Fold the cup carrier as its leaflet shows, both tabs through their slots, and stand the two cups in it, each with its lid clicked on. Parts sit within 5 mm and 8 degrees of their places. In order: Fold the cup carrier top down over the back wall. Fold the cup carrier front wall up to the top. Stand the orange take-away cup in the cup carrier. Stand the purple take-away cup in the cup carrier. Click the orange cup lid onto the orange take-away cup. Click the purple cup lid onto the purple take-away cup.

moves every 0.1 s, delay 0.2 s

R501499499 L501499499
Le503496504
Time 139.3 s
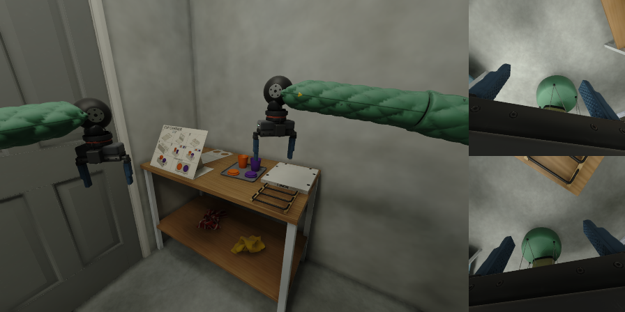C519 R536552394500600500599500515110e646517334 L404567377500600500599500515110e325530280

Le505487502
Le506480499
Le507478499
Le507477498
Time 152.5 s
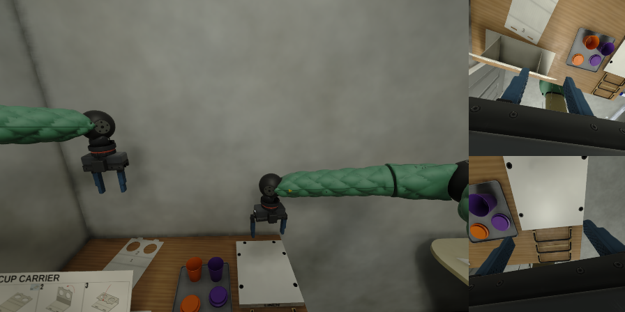C519 R536632393500600500599500515110e648548340 L402578382500600499599500512050e332507276

L490544523501504500500e508520529
L490546524500504500500e505531530
L490545524500503500500e503538530
L489546524501503500500e505537530
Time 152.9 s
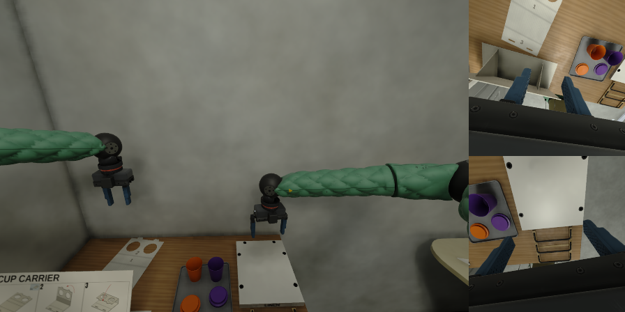C519 R536631393500600500599500515110e648548340 L398597392500600500600500507050e333514284

L489546524501504501500e509528528
L489546523501504500500e513524530
L490545523501503500500
L490545524501503500500
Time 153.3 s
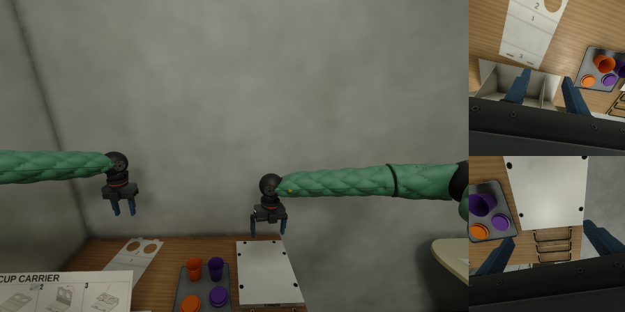C519 R536632393500600500599500515110e649548340 L394616402500600499600500502050e334526292

L490545524501504500500e517528532
L489545524501504500500
L490545524501503501500
L490545523501503501500
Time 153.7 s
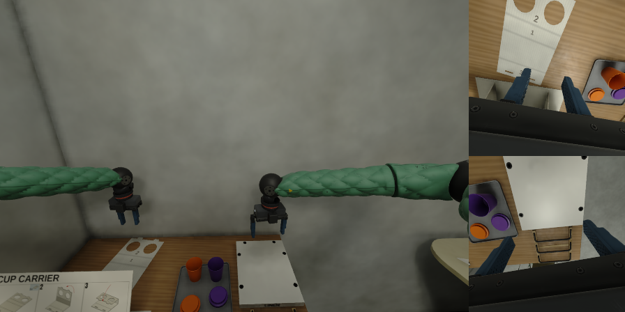C519 R536631392500600500599500515110e648548340 L389636413501600500600499497050e338536302

L490545524501504500500e522535531
L489545524501504500500e524536531
L490544525501503500500e526537530
L490544524501503500500e527540529
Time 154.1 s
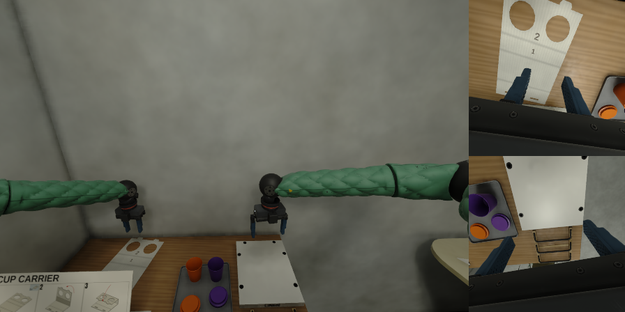C519 R536632392500600500599500515110e648548340 L385655423500600500600500492050e344547311

Re494502505 L489544524501503500500e530543529
L490542522501503500500e531542528
L491535519501503501500e530540525
L494526514e526535519
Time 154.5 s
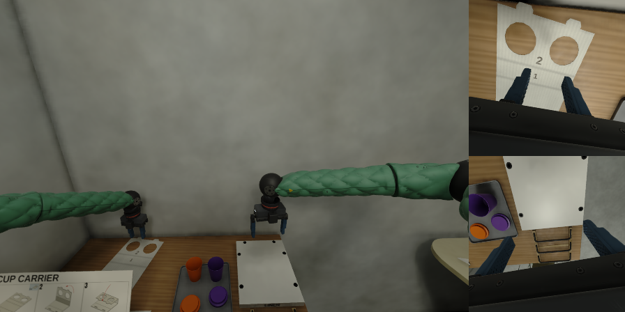C519 R536631392500600500599500515110e648547339 L380674433500600500599499488050e352560320

L497516508501501500500e521527516
L498505504501501500500e516516511
Le512513507
hold
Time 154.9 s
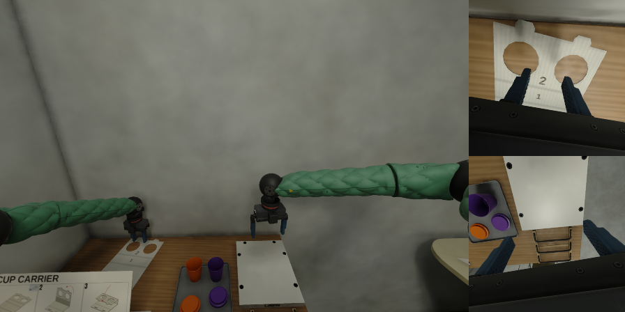C519 R536631392500600500599500515110e648547339 L378684438500600500599500485050e359570325

hold
hold
hold
L500497498
L499496498
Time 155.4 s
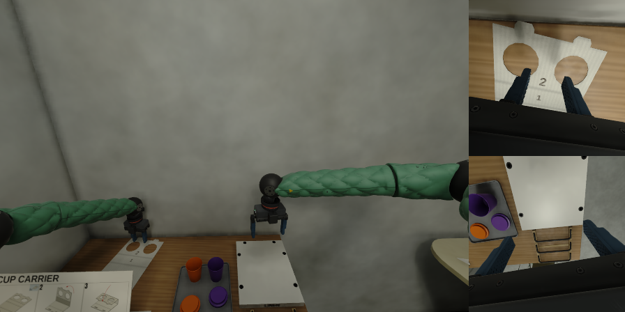C519 R536632392500600500599500515110e648547339 L378685439500600500599500484050e359571325

hold
hold
hold
L501510499
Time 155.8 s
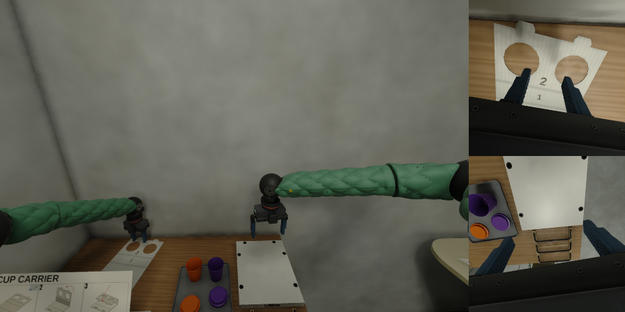C519 R536632392500600500599500515110e648547339 L378684438500600500599500484050e359571325

L501522499
L501526498
L500520499500499500500e519523511
L499513499
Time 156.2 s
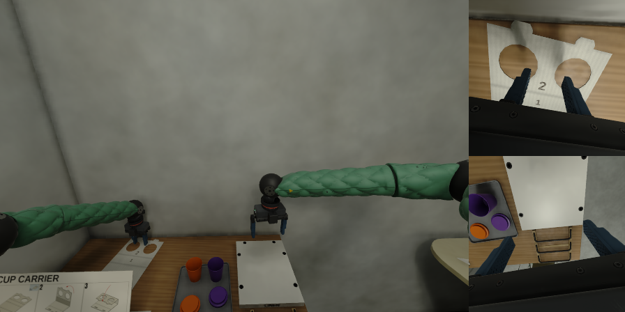C519 R536632392500600500599500515110e648548339 L378690439500600500599500484050e360574326

L500509499
L500504498
hold
hold
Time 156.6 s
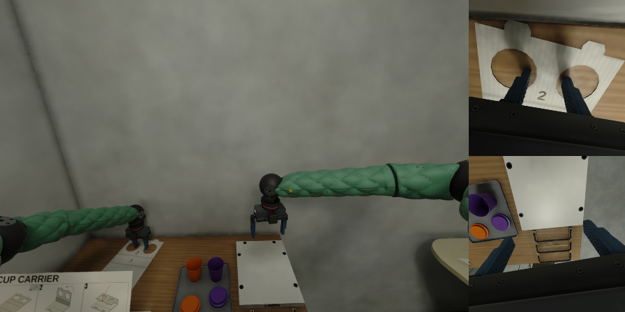C519 R536632392500600500599500515110e648547339 L378696438500600500599500485050e362578327

L500500499
L500500499500500500474
hold
hold
hold
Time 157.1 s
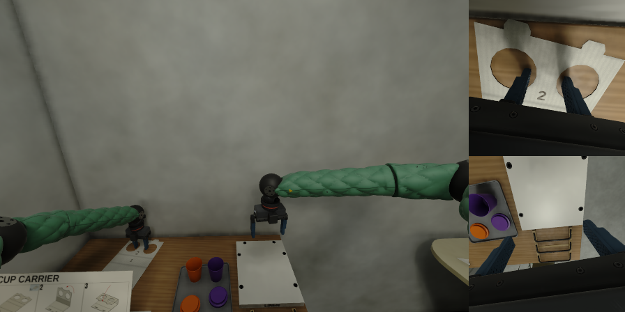C519 R536632392500600500599500515110e648548340 L378696439500600500599500485047e362579327

hold
L499496499501499500500
L498492498503497500500
L496484498506494500500
L495476496508492499500
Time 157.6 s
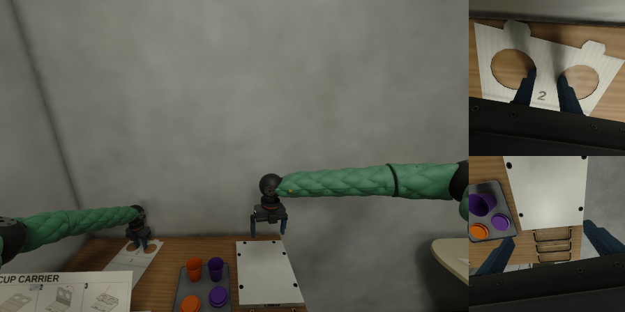C519 R536632392500600500599500515110e648548340 L378696439500600500599500485035e362579327

L493470496511489499500e484482489
L492468495512487500500e483481487
L492468497512486500500e484486486
L492469497512485501500e484495486
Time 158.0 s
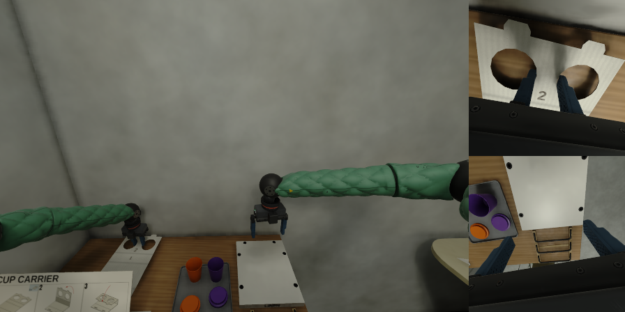C519 R536632392500600500599500515110e649547339 L376688438500599511600500497035e354571321

L492471497511485501500e488492489
R499499500500500500460 L492472496511485502500e491489491
R494501499501499501460 L492475495508484502500e494494493
R486503499502498501460 L491477493506482502500e494502493
